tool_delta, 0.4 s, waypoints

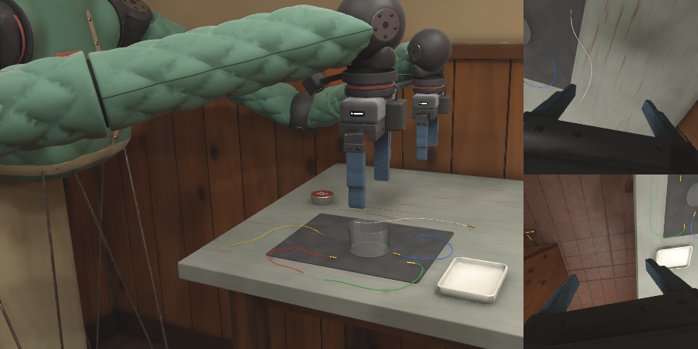R 131 253 785, 0 100 0, 42 0 91, 110. L 341 342 1301, 0 100 0, 42 0 91, 110. Camera 487, -2 28 96, 100 6 0

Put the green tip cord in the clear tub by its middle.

R500538545500500484423 L500500500
